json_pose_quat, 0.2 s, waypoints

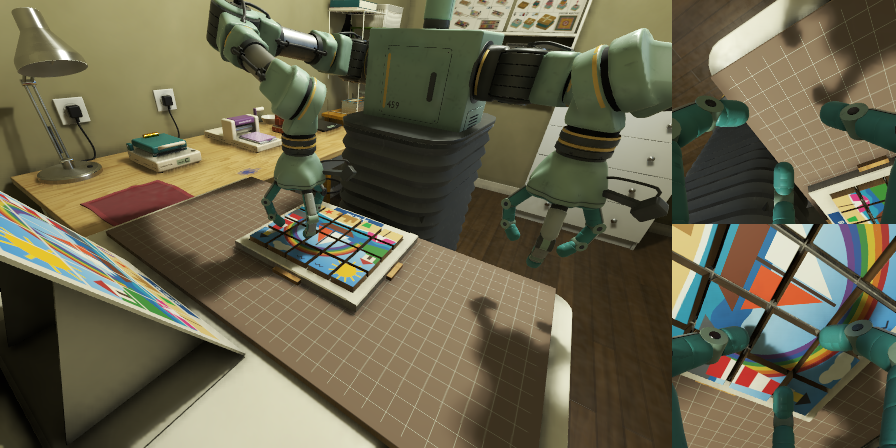R 474 -15 58, 1 0 -100, 100 7 1, 60, tips 0 -38 139, 33 19 140, -34 19 140. L 352 368 117, -2 0 -100, 100 7 -2, 61, tips 0 39 140, 33 -19 140, -33 -19 140. Base. Camera 845 359 377, -68 -52 -52, -63 78 4
{"right": {"position": [0.474, -0.015, 0.058], "rotation": [0.003, 0.682, 0.731, 0.004], "gripper": 0.060, "thumb": [0.000, -0.038, 0.139], "index": [0.033, 0.019, 0.140], "middle": [-0.034, 0.019, 0.140]}, "left": {"position": [0.352, 0.368, 0.117], "rotation": [0.006, -0.681, -0.732, 0.005], "gripper": 0.061, "thumb": [0.000, 0.039, 0.140], "index": [0.033, -0.019, 0.140], "middle": [-0.033, -0.019, 0.140]}, "base": [0.000, 0.000, 0.000]}

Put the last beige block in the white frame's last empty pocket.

{"right": {"position": [0.442, -0.137, 0.083], "rotation": [0.004, 0.725, 0.688, 0.004], "gripper": 0.061, "thumb": [0.000, -0.039, 0.140], "index": [0.034, 0.019, 0.140]}, "left": {"rotation": [0.005, -0.686, -0.728, 0.008], "index": [0.034, -0.018, 0.141], "middle": [-0.034, -0.018, 0.141]}, "base": [-0.001, 0.000, 0.000]}
